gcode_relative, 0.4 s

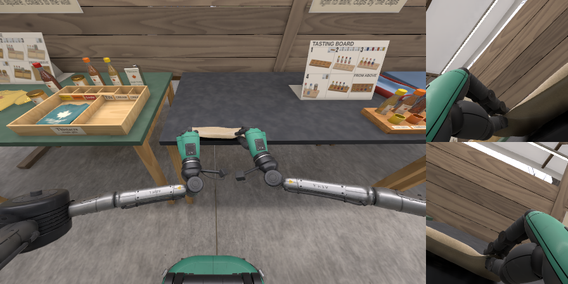R 563 -105 52, 79 32 -52, 55 1 84, 0, tips 16 38 125, 25 49 125, 7 47 126, -10 43 56, -22 42 51. L 566 85 55, 89 21 -41, -42 0 -91, 0, tips 14 -38 125, 24 -48 125, 6 -49 127, -10 -41 57, -22 -42 51. Base. Head 0 38. Camera 152 0 448, 68 0 -73, 0 -100 0

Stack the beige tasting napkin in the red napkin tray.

T1 G91 G1 X7.7 Y0.2 Z35.5 A-0.8 B4.9 C0.3 S0.0
T2 G91 G1 X9.2 Y0.0 Z36.2 A0.0 B6.9 C0.9 S0.0
T2 M100 (ring) 0.6 -1.0 -0.6
